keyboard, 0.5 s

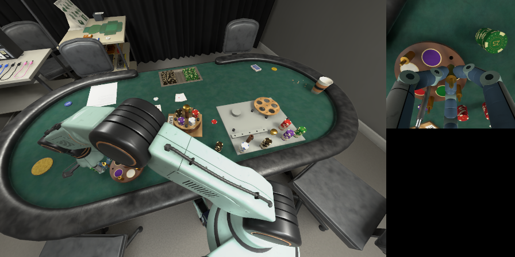R -420 605 204, -1 100 0, -48 -1 88, 9, tips 0 -12 145, 11 6 145, -11 6 145. Base. Camera 1477, 0 83 56, 100 0 0

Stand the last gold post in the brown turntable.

> f15 w1 z20
